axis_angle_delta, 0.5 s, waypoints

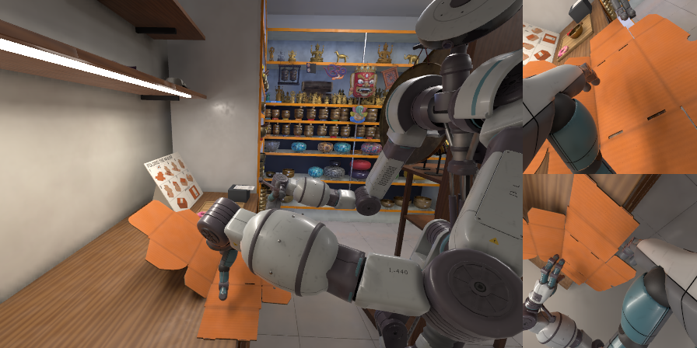R 557 -192 956, -3 95 31, 16 31 -94, 119, tips 21 -44 130, 30 160 131, 5 160 131. L 706 151 867, 10 -1 -99, -10 99 -2, 119, tips 21 45 130, 30 -159 131, 6 -160 132. Base. Camera 601 792 1316, 1 -98 -22, -100 -2 3

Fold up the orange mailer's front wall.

right position: -4.4 0.8 -3.5; rotation: 0.94 -0.12 0.31 1.4; thumb: 0.1 0.0 0.0; index: 0.0 0.0 0.0; middle: -0.1 0.0 0.0
left position: 0.0 0.0 -0.1; rotation: 0.71 0.36 0.60 0.3; thumb: 0.1 -0.1 0.0; index: 0.0 -0.1 0.0; middle: 0.0 0.0 0.0
base: 0.0 0.0 0.0
